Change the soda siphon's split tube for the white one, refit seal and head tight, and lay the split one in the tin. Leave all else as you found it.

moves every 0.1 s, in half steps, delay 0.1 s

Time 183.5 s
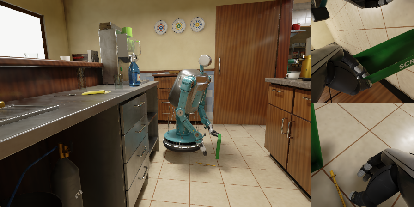C510 R616709691532582547512546412036t515522624i521572625m504572625e555599697 L653665698583547469545478586000t516460624i521447625m505447624e628600796

R497490492513506513500
R495486492520508518500e496498450
R493484491524512524500e501498446
R491484489529514530500
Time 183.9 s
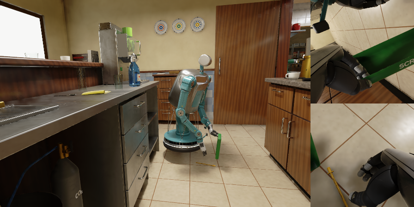C510 R614706690526580554502556417036t515522624i521572625m504573625e554599691 L653665698583547469545478586000t516460624i521447625m505447624e628600796

R491482489531514532500
R493480489529514530500
R493482489529514530500
R491482487531514530500
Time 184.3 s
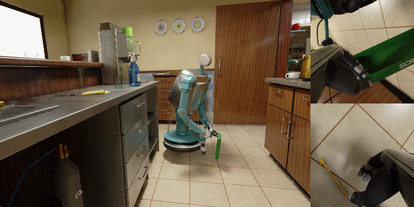C510 R612702688516572568479570431036t515522624i521572625m504573625e557599682 L653665698583547469545478586000t516460624i521447625m505447624e628600796

R491482487531514530500
R491482487529512532500
R491484489529512532500
R491484491529514530500
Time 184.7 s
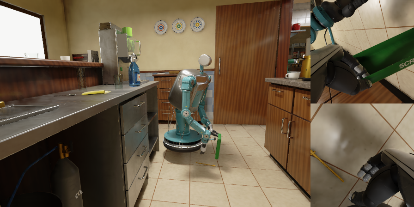C510 R610698686509558581457575451036t515522624i521572625m504573625e565599676 L653665698583547469545478586000t516460624i521447625m505447624e628600796

R491486491526514526500
R493486491522510522500
R496490494515506517500
R498494496509504511500
